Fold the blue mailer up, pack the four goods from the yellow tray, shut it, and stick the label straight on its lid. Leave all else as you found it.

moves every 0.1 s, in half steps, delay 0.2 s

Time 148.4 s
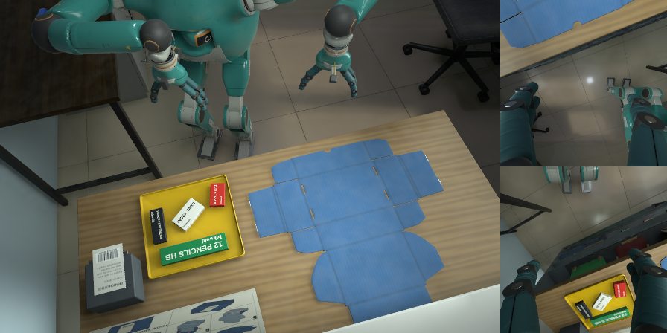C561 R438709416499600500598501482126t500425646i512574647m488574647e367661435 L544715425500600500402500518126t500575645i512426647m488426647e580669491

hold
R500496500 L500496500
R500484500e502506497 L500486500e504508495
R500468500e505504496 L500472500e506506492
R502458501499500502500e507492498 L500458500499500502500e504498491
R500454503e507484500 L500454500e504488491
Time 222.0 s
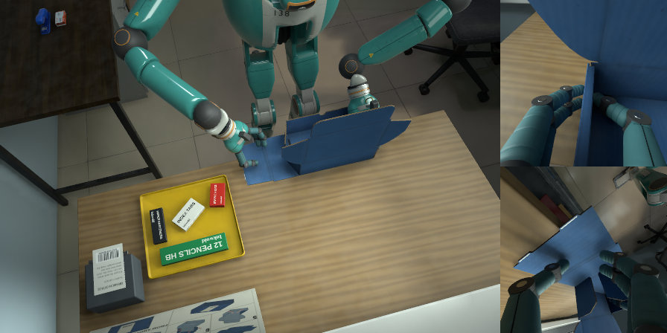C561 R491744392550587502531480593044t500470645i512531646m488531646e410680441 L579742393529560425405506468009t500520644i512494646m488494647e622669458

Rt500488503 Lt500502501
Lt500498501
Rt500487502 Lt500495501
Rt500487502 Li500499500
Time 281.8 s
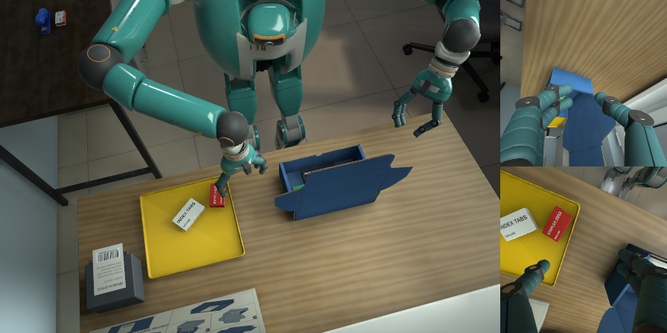C561 R478721357500600500579500562101t500440645i512558646m488558646e415644387 L592707385473588462564487425033t500526646i512476647m488476647e631681473

R400520467498480502500e447502527
R400522469500478500500e451504527
R402522467500478500500e457504526
R408518469498480500500
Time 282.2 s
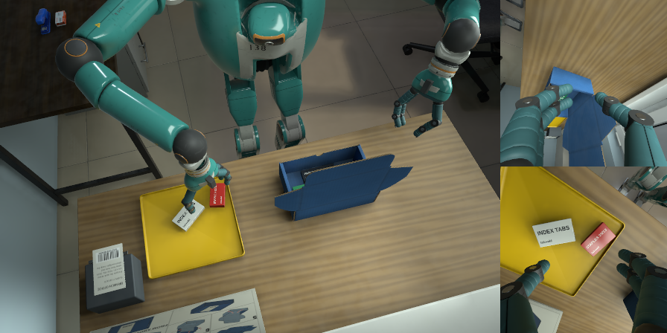C561 R456726350500600500568500574101t500440645i512559646m488558646e402645394 L592707385473588462564487425033t500526646i512476647m488476647e631681473

R443512483
R482504495500496502500
R500500498
hold
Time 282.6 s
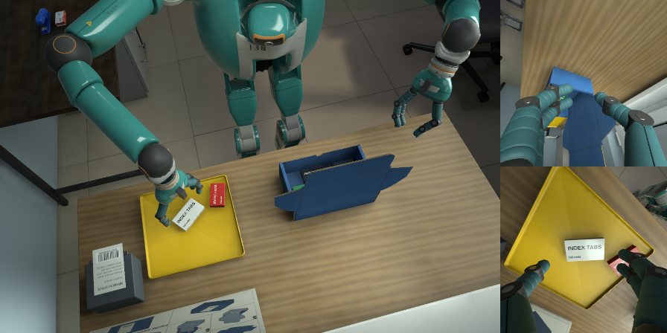C561 R440729346501600500559500581101t500440645i512559646m488558646e394646398 L591707385473588462564487425033t500526646i512476647m488476647e631681473

R500506500
R500536500
R502564500
R502558500
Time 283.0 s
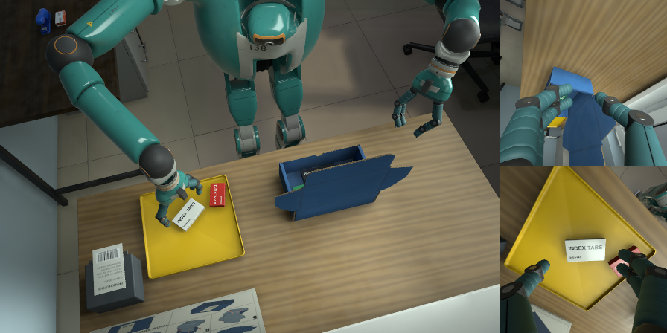C561 R440731345500600500559500581101t500440645i512559646m488558646e395646398 L592707385473588462564487425033t500526646i512476647m488476647e631681473

R500538498
R500530500
R500528502
R500516500
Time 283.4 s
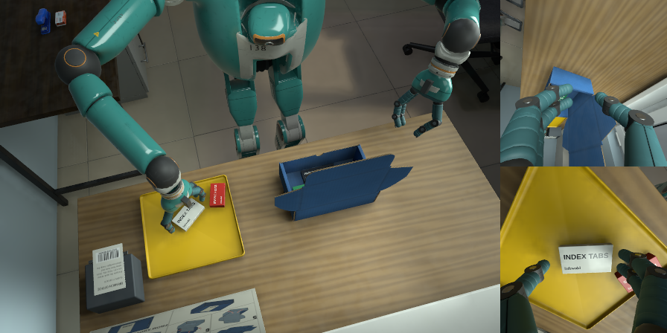C561 R441742345500600500559500581101t500440645i512559646m488558646e397652397 L592707385473588462564487425033t500526646i512476647m488476647e631681473

R500504500
R500500500
Rt500506500i500495500m500495500
Rm500494500
Ri500494500m500494500
Ri500494500m500494500
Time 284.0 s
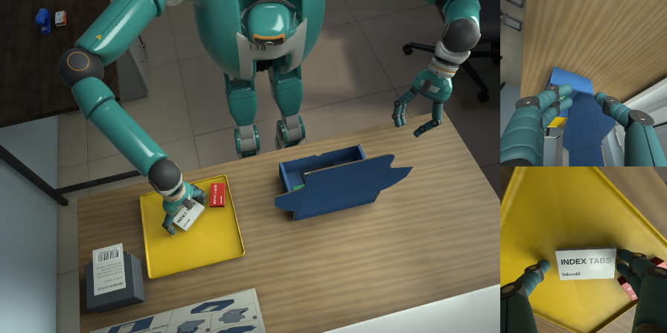C561 R441745345500600500559500581097t500443645i512557646m488556646e397655397 L592707385473588462564487425033t500526646i512476647m488476647e631681473

Rt500501500i500494500m500494500
Rt500502500i500494500m500494500
Rt500503500i500494500m500494500
Rt500504500i500494500m500494500
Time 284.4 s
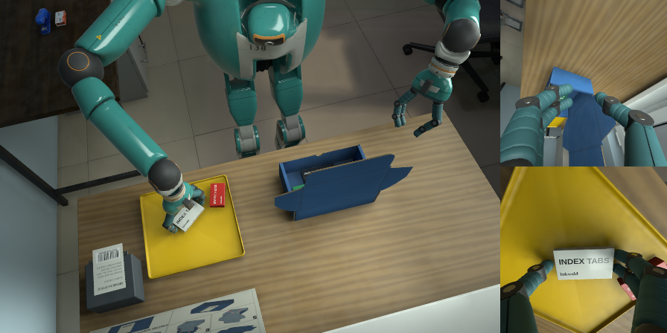C561 R441745345500600500559500581087t500446645i512551646m488550646e397655396 L592707385473588462564487425033t500526646i512476647m488476647e631681473

Rt500500501i500494500m500499500
Rt500502500i500498500m500498500
Rt500507500i500497500m500496500
Rt500511500i500495500m500493500
Ri500494500
Rt500511500i500491500m500490500
hold
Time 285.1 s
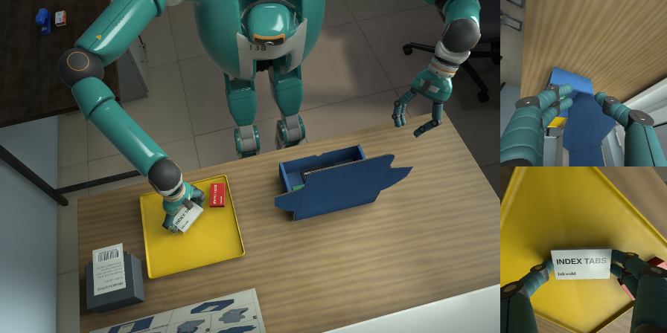C561 R441745345500600500559500581080t500449645i512546646m488546646e397654397 L592707385473588462564487425033t500526646i512476647m488476647e631681473

hold
R500470500
R500440500500502500500e488462505
R504414500498508498500e486450509
R510408503500516500500e488452509
R538418506500520500500
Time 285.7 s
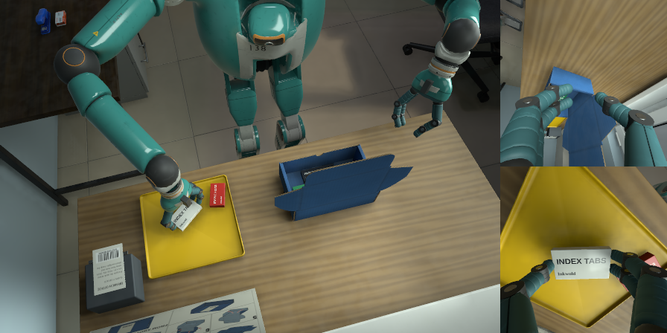C561 R441738345500600500559500580080t500448645i512545646m488545646e396650397 L592707385473588462564487425033t500526646i512476647m488476647e631681473

R569448514502518500500
R591468515502518500500
R603488518502520500500
R603498518500520500500e562502467
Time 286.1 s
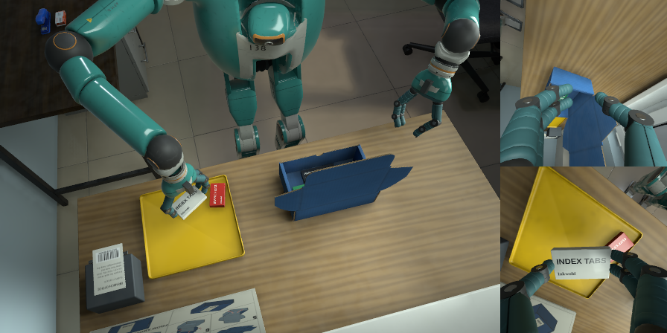C561 R451721347500600500570500571080t500448645i512545646m488545646e400643395 L592707385473588462564487425033t500526646i512476647m488476647e631681473

R603496518500518500500e566500468
R603496518500518500500e571504472
R603500520500518498500e575508474
R603498518500518498500e577506478
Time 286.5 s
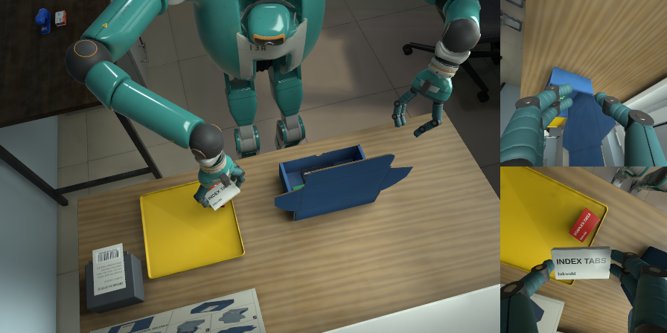C561 R471720351500600500579500561080t500448645i512545646m488545646e410643389 L592707385473588462564487425033t500526646i512476647m488476647e631681473

R601502521500518500500e581508480
R603500520500520500500e585508483
R601500519500520500500e588508491
R603502518500518498500e592510497
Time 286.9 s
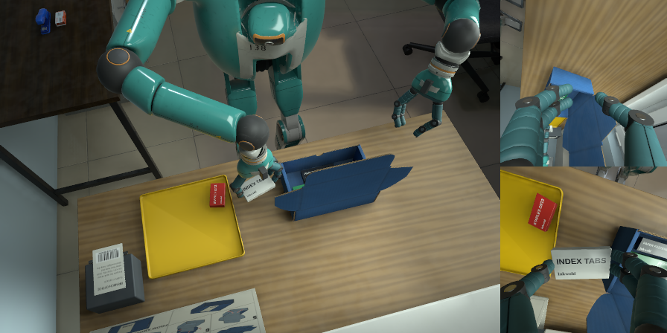C561 R497720356500600500588500548080t500448645i512545646m488545646e432645383 L592707385473588462564487425033t500526646i512476647m488476647e631681473

R603502520500518498500e594510503
R603506520500518500500e597512507
R601506519498518500500e597512513
R589518517500518498500e587518519
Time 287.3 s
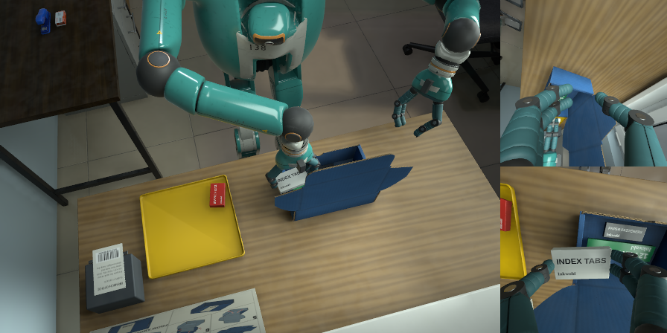C561 R517720359500600500593500536080t500448645i512545646m488545646e448647383 L592707385473588462564487425033t500526646i512476647m488476647e631681473

R575530514500518498500e575524524
R542544508
R512554503
R500554498498500498500
